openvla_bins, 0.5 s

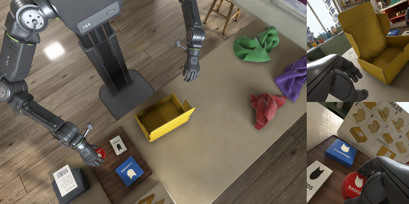R -254 247 849, 18 32 93, 50 79 -36, 52, tips 12 7 104, 18 71 105, 3 72 105, -11 66 102, -23 67 92. L 163 -130 925, -22 59 78, -16 -81 57, 24, tips 12 -21 104, 17 -57 105, 3 -57 105, -10 -58 102, -23 -60 92. Base. Camera 944, -6 -38 -92

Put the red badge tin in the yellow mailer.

186 58 143 120 123 98 116 128 128 128 128 128 128 128 128 128 128 128 128 128 128 128 128 128 128 128 128 128 76 128 128 128 128 128 128 128 128 128 128 128 128 128 128 128 128 128 128
